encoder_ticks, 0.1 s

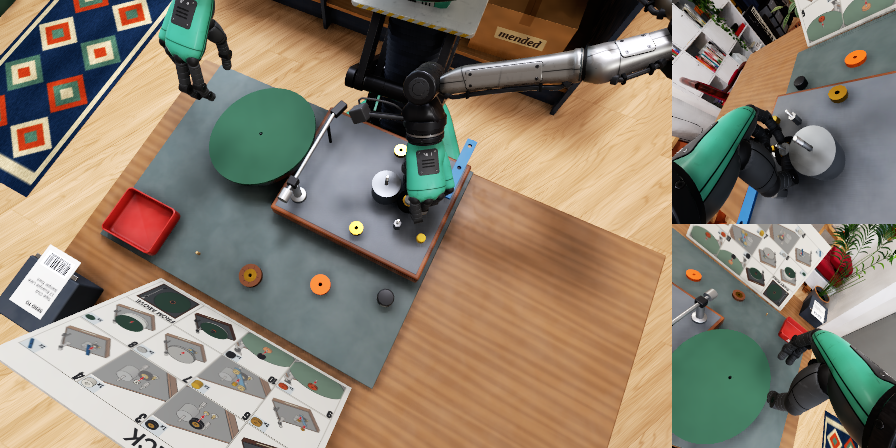R joints 102 75 -75 133 -108 86 -119, 441 -229 1050, -1 0 -100, 100 -8 -1, 48, tips 15 15 125, 24 79 126, 7 79 125, -10 40 66, -21 39 59. L joints 118 43 -120 126 -126 85 -61, 474 152 908, 7 2 -100, -86 -50 -7, 11, tips 18 -28 106, 18 -64 108, 6 -45 63, -10 -43 56, -22 -41 51. Torso joints 231. Base. Camera 745 163 1588, -25 -18 -95, -40 92 -6
3212,2899,1197,3560,815,3030,699,48,15,15,125,24,79,126,7,79,125,-10,40,66,-21,39,59,3392,2536,679,3480,611,3013,1350,11,18,-28,106,18,-64,108,6,-45,63,-10,-43,56,-22,-41,51,231,0,0,2048

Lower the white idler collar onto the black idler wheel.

3212,2900,1197,3560,815,3030,699,49,15,15,125,24,79,126,6,80,125,-10,40,66,-21,39,59,3392,2536,679,3480,610,3013,1351,17,17,-23,107,18,-68,107,6,-44,69,-10,-42,60,-22,-40,55,231,0,0,2048
